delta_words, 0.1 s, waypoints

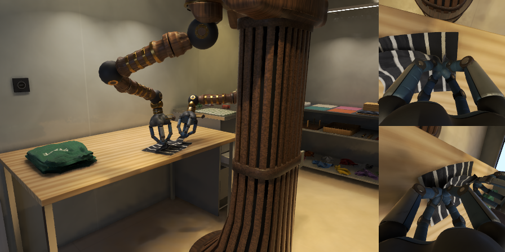R -34 459 1734, -23 76 -61, -93 -36 -10, 1, tips 0 -11 175, 10 1 174, -1 10 174, -10 -3 174. L -160 460 1566, 15 98 -10, 21 -13 -97, 5, tips 0 14 174, 9 -1 172, -1 -11 172, -4 2 168. Base. Camera 1319, 0 22 98, 100 0 0

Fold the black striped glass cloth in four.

R right 3 down 5 near 1 tipleft 1 close 1t500522483i469498474m501467473r531503474 L right 6 down 5 near 2 tipaway 1 ccw 1 tipleft 1 close 5t500479485i472501478m501528478r521498483 B501500500
